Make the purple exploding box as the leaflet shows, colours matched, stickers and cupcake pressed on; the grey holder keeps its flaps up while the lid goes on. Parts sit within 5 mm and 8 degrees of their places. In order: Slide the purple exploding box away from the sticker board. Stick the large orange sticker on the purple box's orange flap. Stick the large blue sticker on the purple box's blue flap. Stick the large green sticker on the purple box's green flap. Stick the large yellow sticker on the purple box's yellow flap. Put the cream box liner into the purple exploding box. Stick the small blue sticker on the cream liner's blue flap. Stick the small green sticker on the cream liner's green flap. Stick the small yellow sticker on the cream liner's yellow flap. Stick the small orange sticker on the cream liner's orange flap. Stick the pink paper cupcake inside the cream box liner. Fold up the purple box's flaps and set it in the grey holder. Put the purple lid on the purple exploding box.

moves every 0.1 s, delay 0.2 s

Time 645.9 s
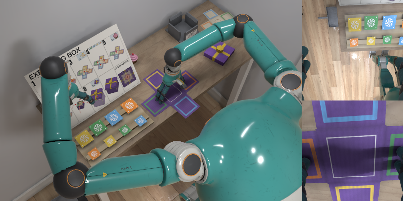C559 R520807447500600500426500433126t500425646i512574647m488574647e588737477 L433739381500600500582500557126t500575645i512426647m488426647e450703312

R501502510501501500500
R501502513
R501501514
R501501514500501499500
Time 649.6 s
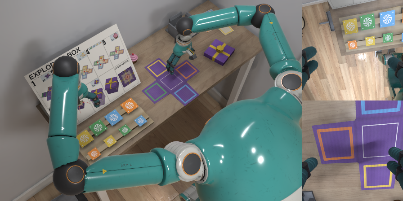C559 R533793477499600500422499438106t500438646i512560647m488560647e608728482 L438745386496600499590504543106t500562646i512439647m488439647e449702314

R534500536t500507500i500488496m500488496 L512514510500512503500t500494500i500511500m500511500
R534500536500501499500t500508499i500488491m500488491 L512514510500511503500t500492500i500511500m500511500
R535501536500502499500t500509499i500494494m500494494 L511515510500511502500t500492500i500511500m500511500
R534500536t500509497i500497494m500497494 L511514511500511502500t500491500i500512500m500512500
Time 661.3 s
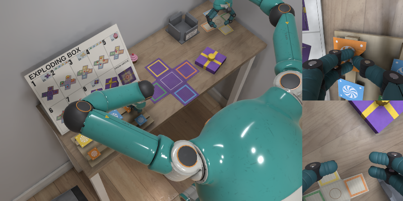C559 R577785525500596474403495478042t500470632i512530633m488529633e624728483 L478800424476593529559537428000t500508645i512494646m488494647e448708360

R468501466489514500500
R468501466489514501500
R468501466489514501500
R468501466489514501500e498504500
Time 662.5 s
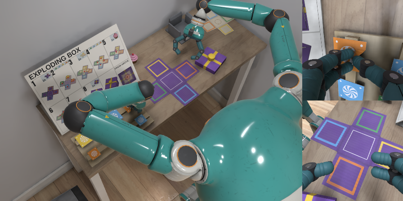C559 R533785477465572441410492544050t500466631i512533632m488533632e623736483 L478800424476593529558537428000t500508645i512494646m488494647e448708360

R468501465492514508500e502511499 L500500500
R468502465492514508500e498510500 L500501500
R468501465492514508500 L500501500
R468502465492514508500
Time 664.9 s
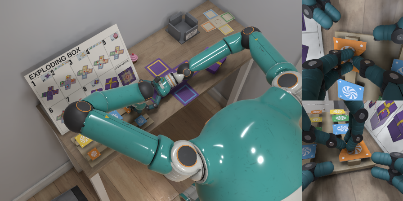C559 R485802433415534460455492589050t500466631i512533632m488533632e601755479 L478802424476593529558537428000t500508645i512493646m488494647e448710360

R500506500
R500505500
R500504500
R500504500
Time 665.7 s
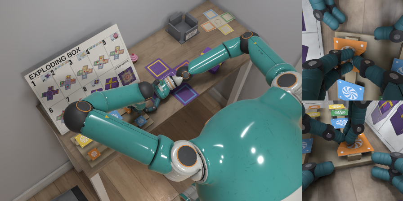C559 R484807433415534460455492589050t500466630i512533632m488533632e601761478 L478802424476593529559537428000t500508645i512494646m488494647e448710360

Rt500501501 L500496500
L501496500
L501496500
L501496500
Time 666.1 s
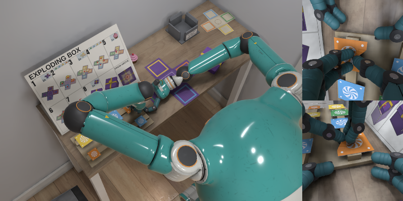C559 R484806432415534460455492589050t500466631i512533632m488533632e601761477 L478801424476593529559537428000t500508646i512494646m488494647e448709360

L501496500
hold
Rt500500501 L500497500
hold
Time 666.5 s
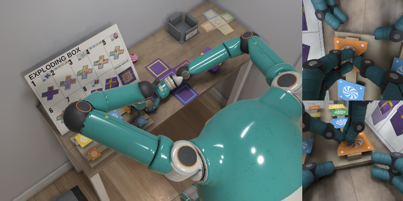C559 R484806432415534460455492589050t500466631i512533632m488533632e601761478 L478801424476593529559537428000t500508646i512494646m488494646e448709360

hold
R500504500
R500505500
R500506500 L501497500
hold
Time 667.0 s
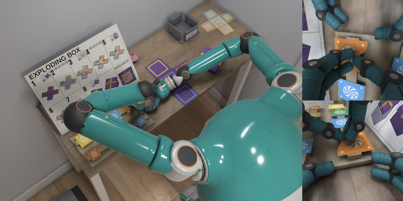C559 R484806432415534460455492589050t500466631i512533632m488533632e601761478 L478801424476593529559537428000t500508646i512494646m488494646e448709360

R501506500 L501496500
R501507500t500499501
Lt500490495m500504498
Li500501500
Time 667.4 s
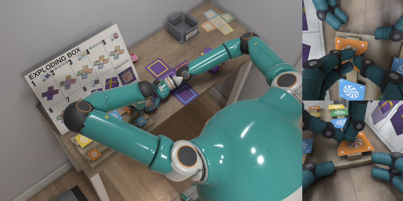C559 R484806432415534460455493589050t500466631i512533632m488533632e601762477 L478801424476593529559537428000t500509646i512494646m488494646e448709360

hold
hold
R501506500 Lm500503499
R500507500
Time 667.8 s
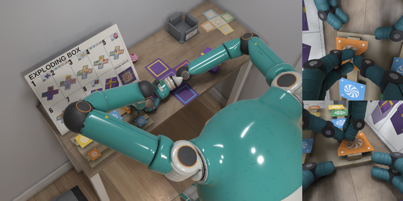C559 R484807432415533460455493589050t500466631i512533632m488533632e601762477 L478800424476593529559537428000t500509646i512495646m488495646e448709360

Li500504498
R501507500 L500496499
R501508500 Lt500492496i500503499m500502499
Li500501500
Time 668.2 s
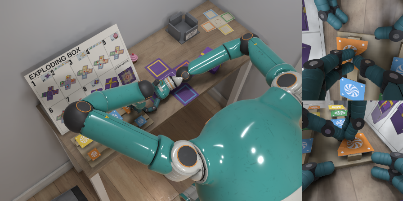C559 R484807432415533460455493589050t500466631i512533632m488533632e602763477 L478800424476593529558538428000t500508646i512495646m488495646e448709360

R501509500t500499501 Lm500501500
L500498500t500493497i500501499m500502499
hold
Li500502499
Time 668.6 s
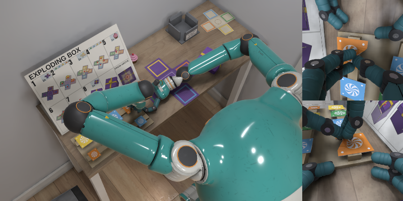C559 R484807432415533460455493589050t500466631i512533632m488533632e602763477 L478800424476593529558538428000t500508646i512497646m488496645e448709360

Lt500495498i500503499m500503499
hold
Rt500498502
hold
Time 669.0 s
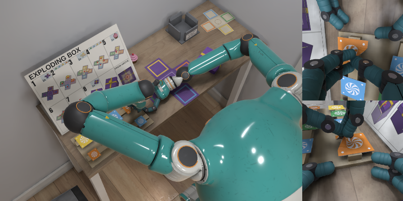C559 R484807432415533459455493589049t500467630i512533632m488533632e602763477 L479799424476593529558538428000t500505645i512496645m488496645e448708359

L499502500
Lt500498499i500501500m500501500
Lt500497499
Rt500497502 Lt500495498i500503499m500503499
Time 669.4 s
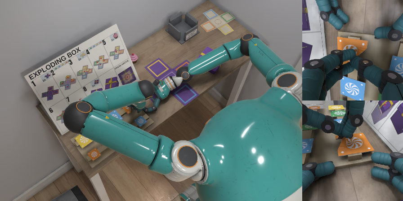C559 R484807432415533460455493589050t500467631i512533632m488533632e602763477 L479799424476593529558538428000t500505645i512496646m488496646e448708359

hold
hold
Lt500497499i500502499m500502499
L499500501t500503500i500497500m500497500
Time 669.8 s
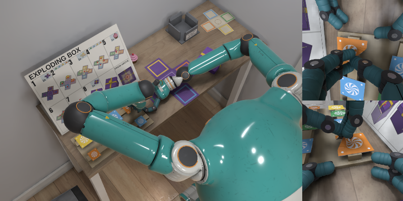C559 R484807432415533460455493589050t500466631i512533632m488533632e602763477 L479799424476593529558538428000t500504645i512496646m488496646e448708359

Lt500510501i500491501m500491501
Lt500511501i500490501m500490501
Lt500510501
L499501500
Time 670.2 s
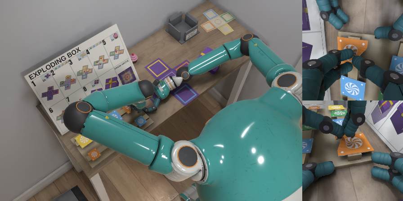C559 R484807432415533460455493589050t500466631i512533632m488533632e602763477 L479799424476593529559538428002t500510645i512491646m488491646e448708359

L498503499t500501500i500498500m500498500
L498505499500499500500
L499505499
L499505500
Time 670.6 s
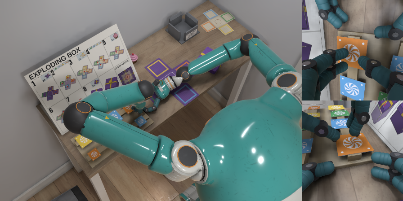C559 R484807432415533460455493589050t500466631i512533632m488533632e602763477 L478800424476593529559538428014t500517646i512486647m488486647e448709359

Rt500497502 L499506501
L499507501
L499505501
R501509500
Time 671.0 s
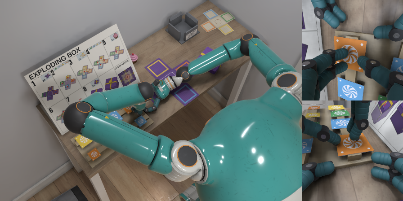C559 R484807432415533460455493589050t500466631i512533632m488533632e602763477 L478802424476593529559538429013t500515645i512485647m488485647e447710360

Lt500503501
hold
Lt500504502
Lt500505502
Lt500509502i500496500m500496500
L498500501t500515502i500492500m500492500
L499498501t500517502
L500498499t500516502
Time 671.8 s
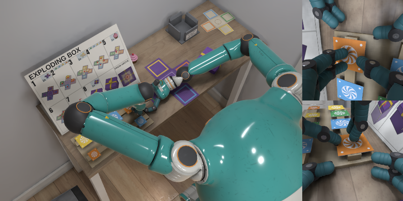C559 R484807433415533460455493589050t500466631i512533632m488533632e602763477 L478803424476593529559538429013t500514644i512485647m488485647e447710360

L500498499t500505500
L500499499t500496499
L501501499t500494499
Rt500497501 L501504499e501497502
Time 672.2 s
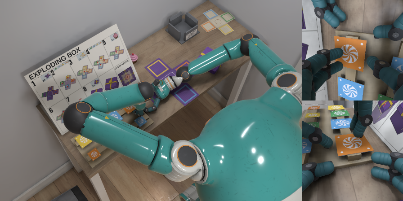C559 R484807433415533460455493589050t500466631i512533632m488533632e602763477 L478801423476593529559538429036t500531646i512478647m488478647e447710360

L500506499e501500503
L500507500t500499500
L499508501t500499500
L498506502
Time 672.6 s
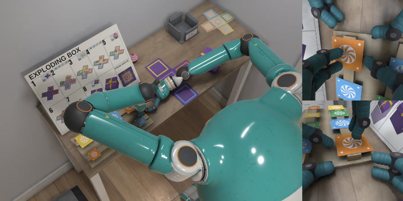C559 R484807433415533460455493589050t500466631i512533632m488533632e602763477 L479803423476593529559538429031t500525646i512477647m488477647e448710360

Rt500498502 L498503502
L498502503
L497502503
L497500503
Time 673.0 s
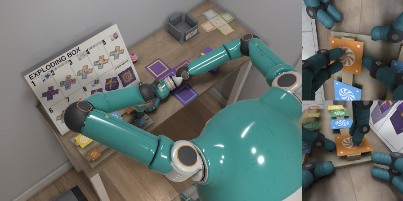C559 R484807433415533460455493589051t500466631i512533632m488533632e602763477 L478805423476593529559538429029t500523645i512477647m488477647e447711361

L497498503t500501501
L497496503
L498495503
L498496502
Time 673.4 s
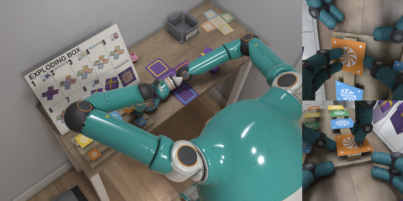C559 R484807433415533460455493589050t500466631i512533632m488533632e602763477 L478804424476593529559537429031t500525646i512477647m488477647e447711361

L498497503
L498498502
hold
hold
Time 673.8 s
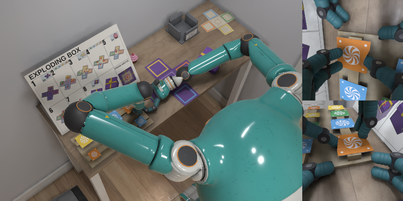C559 R484807433415533460455493589050t500466631i512533632m488533632e602763477 L477802425476593529559538429030t500525646i512477647m488477647e448710361

hold
L500501500t500493500i500506500m500506500
L500502499
L501503499t500493500i500506500
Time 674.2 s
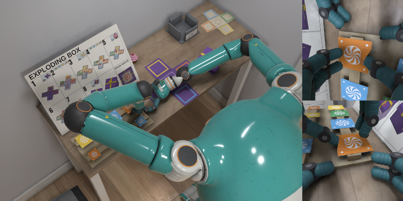C559 R484807433415533460455493589050t500466631i512533632m488533632e602763477 L477802425476593529559538429030t500525646i512477647m488477647e448710360

Lt500493500i500506500m500506500
L500502499t500493500i500506500m500506500
L500502499t500493500i500506500m500506500
L501502499t500493499i500506499m500506499
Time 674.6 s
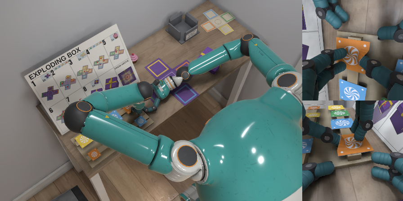C559 R484807433415533460455493589050t500466631i512533632m488533632e602763477 L477803425476593529559538429016t500517646i512484647m488483647e447710361

L501502499t500493500i500506500m500506500
Lt500499500i500506500m500505500
L500501500t500501500i500505500m500505500
Rt500498501 L500502500t500492497i500505498m500504498
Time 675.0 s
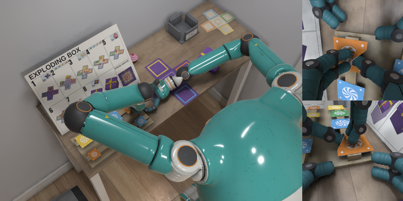C559 R484807433415533460455493589050t500466631i512533632m488533632e602763477 L478803424476593529559538429001t500508646i512491647m488491647e447711361

Lt500480490i500511494m500511494
Lt500471482i500518489m500518489
Lt500470480i500522487m500521488
Rt500498502 Lt500471481m500521488
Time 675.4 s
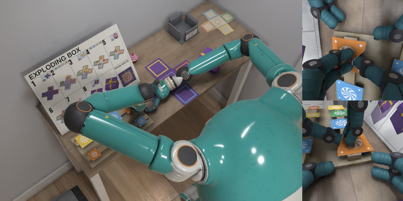C559 R484807433415533460455493589050t500466631i512533632m488533632e602764477 L478804424476593529559538429000t500507646i512493647m488493646e447711361

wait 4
L500499501
hold
hold
L500498501
L500497501
L500496501
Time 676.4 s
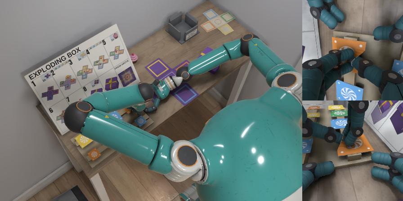C559 R484807433415533460455493589050t500466631i512533632m488533632e602763477 L478804424476593529559537429000t500505645i512494646m488494646e447711361

L500495501
R501510500
hold
hold
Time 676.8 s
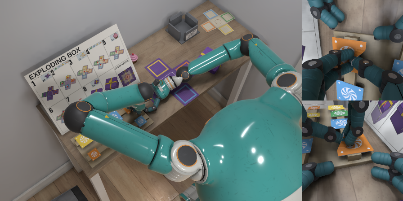C559 R484807433415533459455493589050t500466631i512533632m488533632e602763477 L478804424476593528559537429000t500506645i512494646m488494646e447711361

L500495500
R501511500t500499502 L500494500
R501512500
L501493501
R502512500
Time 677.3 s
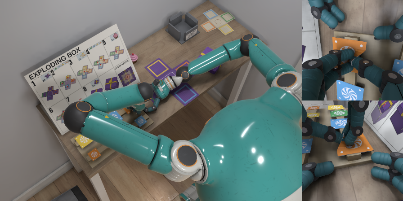C559 R484807433415533459455493589050t500466631i512533632m488533632e602764477 L478803424476593528559537429000t500506645i512494646m488494646e447711361

hold
hold
hold
R502513500
